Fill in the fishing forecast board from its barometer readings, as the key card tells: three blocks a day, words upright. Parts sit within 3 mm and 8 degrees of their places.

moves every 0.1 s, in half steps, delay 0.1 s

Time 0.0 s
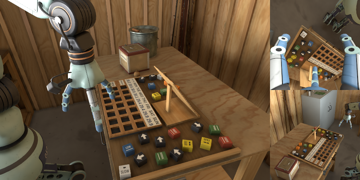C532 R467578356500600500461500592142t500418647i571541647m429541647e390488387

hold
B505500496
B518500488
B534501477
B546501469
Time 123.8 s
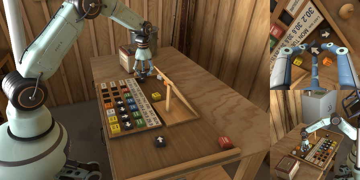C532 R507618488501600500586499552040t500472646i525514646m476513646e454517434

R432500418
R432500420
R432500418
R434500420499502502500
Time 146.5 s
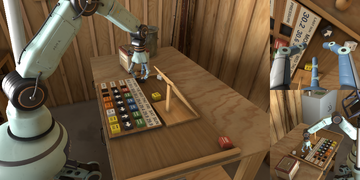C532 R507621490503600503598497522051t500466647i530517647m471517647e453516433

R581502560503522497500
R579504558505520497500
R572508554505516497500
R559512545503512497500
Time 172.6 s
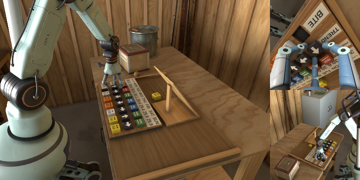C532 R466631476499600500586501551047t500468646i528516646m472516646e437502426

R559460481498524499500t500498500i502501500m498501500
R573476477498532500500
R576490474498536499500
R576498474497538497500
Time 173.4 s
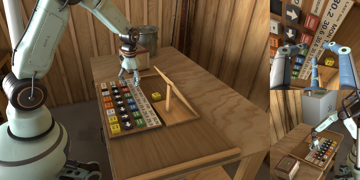C532 R494621467500600497600500509051t500466646i530517646m470517647e445504421

R576500474497538497500
R576502474497538497500
R573506477499534496500
R563512480499528496500
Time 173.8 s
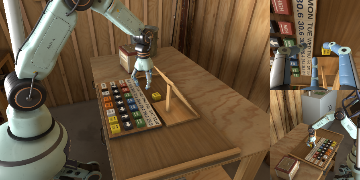C532 R510621461501600495598498481051t500466646i530517646m470517647e452509422

R551516483499520496500
R534522487500510498500
R519524493
R507516496
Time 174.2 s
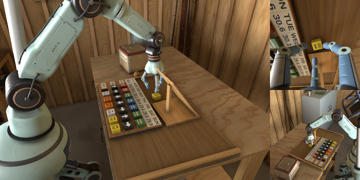C532 R522624457502600495594497466051t500466646i530517646m470517647e459514422

R502506500500500498500
R500502500
hold
hold
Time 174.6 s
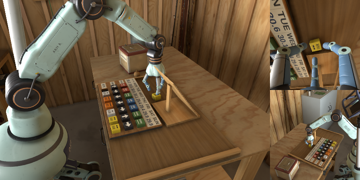C532 R523627457502600494594496465051t500466646i530517646m470517647e460516422

hold
R498506500
R498512500
R498518500
R500524500
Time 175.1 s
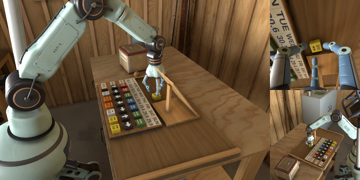C532 R522628457502600494594496465051t500466646i530517646m470517647e460516423

R500526498
R500522498t500504500i496498500m504498500
R500514498
R502508500t500504500m504498500
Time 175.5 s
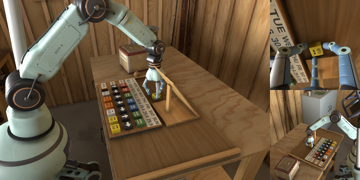C532 R522633457502600494594496465048t500468646i528516646m472516647e462518424

Rt500504500i496498500m504498500
Rt500504500i496498500m504498500
Rt500504500m504498500
Rt500501500i498499499m503498499
R500498500t500503499i495497498m505497498
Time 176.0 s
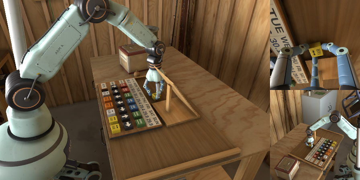C532 R523634457502600494594496465040t500472647i525515647m475514647e462519424

R498482500
R497462503500498500500
R483442506500490500500i496498499
R468432510500478502500
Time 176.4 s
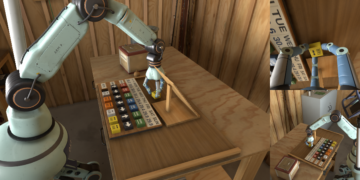C532 R522630457502600494594496466040t500472647i525514646m476514647e461517423

R455448511501456504500
R450470513501436504500
R448486513501428504500
R447494511501426504500
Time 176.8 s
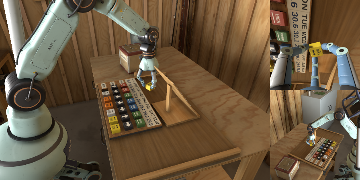C532 R513619459502600496600497497040t500472647i525514646m476514647e453509420

R447498509501428504500
R445500512501428504500
R447500511501428504500
R447500509503426503500
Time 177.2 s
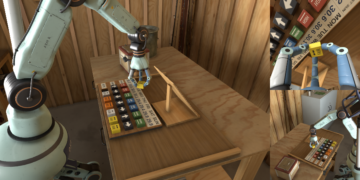C532 R502618462502600497587500550040t500472647i525514646m476514647e446504419

R447500509503426503500
R447500511502426501500
R447500511502428501500
R445500510502428501500
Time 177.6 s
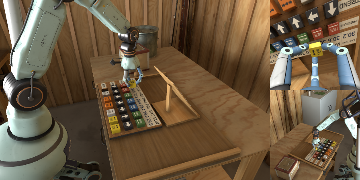C532 R490618464501600500547500588040t500472647i525514646m476514647e441500418

R447500509502428501500
R447500511502426500500
R447498511504426499500
R447500509504428499500
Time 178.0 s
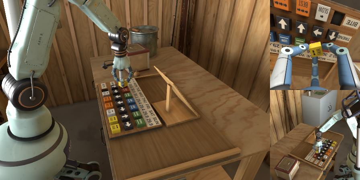C532 R478618467500600502494498600040t500472647i525514646m476514647e436498417

R447500509502428500500
R447502509502428500500
R447502511504428499500i497497499m503498499
R449504511504434499500
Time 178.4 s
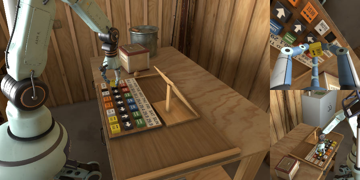C532 R466619469500600504442497582040t500472647i525514646m476514647e431495415

R451510510504448499500
R455514509502462500500
R467518506500480500500
R481522505500492500500
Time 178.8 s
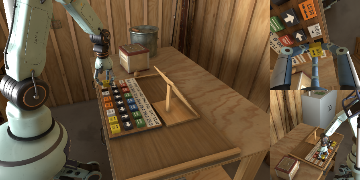C532 R456621471499600506415496552040t500472647i525514646m476514647e429494415

R493520504
R499514502
R500508500
hold
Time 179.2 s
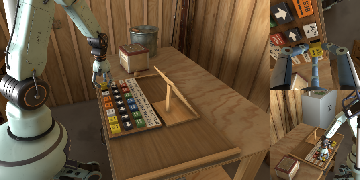C532 R453625472499600506413496549040t500472647i525514646m476514647e430496418

hold
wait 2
R502506500500502500500
R502510501500504500500
R502514501
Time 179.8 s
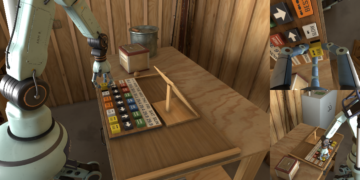C532 R453625472499600506413496549040t500472647i525514646m476514647e430496419

R500514500
R500516500
R500516500
R500514500
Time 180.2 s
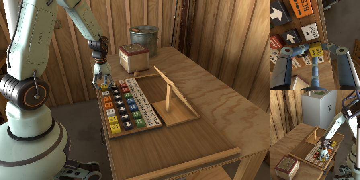C532 R453629472499600506414496550040t500472647i525514646m476514647e432497421

R500510500i497499499m502497499
R500506500t500501500i499500500m501499500
R500504500t500499500i501501500m499501500
Rt500496500i503501500m497502500
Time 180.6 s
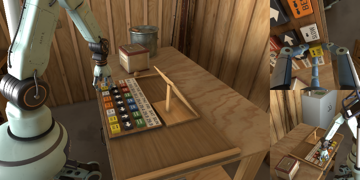C532 R453631472499600506414496550040t500472647i525514646m476514647e433498422

Ri503501500
hold
Ri501501500
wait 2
R500482498
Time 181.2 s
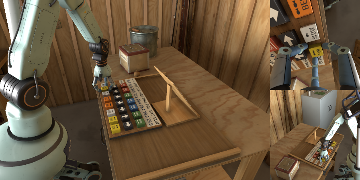C532 R453631472499600506414496550047t500468647i528516647m473516647e433498422

R501460498
R509434496
R517420494498500499500t500494500i505503500m495503500
R533426494t500482500i515509500m484509500
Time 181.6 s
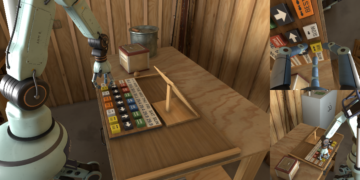C532 R454623472499600506414496550047t500468647i528516647m473516647e429495417

R544444495t500480500i517510500m482510500
R546464494498500500500i513508500m486508500
R546478494496500499500t500494500
R559478495
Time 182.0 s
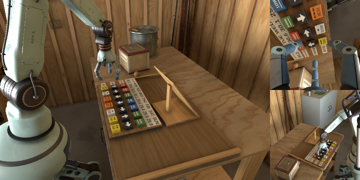C532 R462610470499600504414497550083t500449647i543525647m457525647e427493411

R575472493498500499500
R585468493496500499500
R587466492
R570474492498500499500
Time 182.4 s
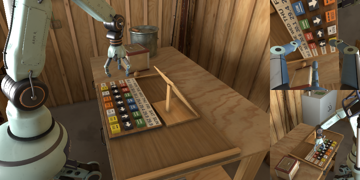C532 R478604469500600502414499550088t500448647i545526647m455526647e431494412

R546482494498500499500
R522490498
R508496500
hold
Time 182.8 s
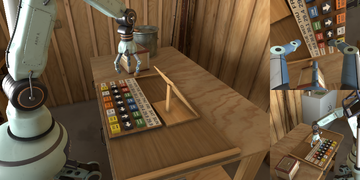C532 R488600467500600500414500550088t500448647i545526647m455526647e435496413

hold
hold
hold
hold
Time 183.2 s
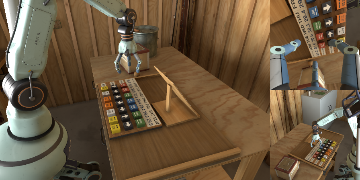C532 R489600467500600500414500550088t500448647i545526647m455526647e435496413

hold
hold
hold
hold
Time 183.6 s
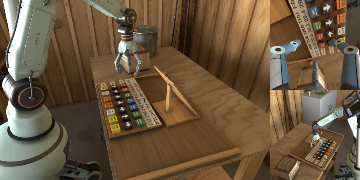C532 R489600467500600500414500550088t500448647i545526647m455526647e435496413

done
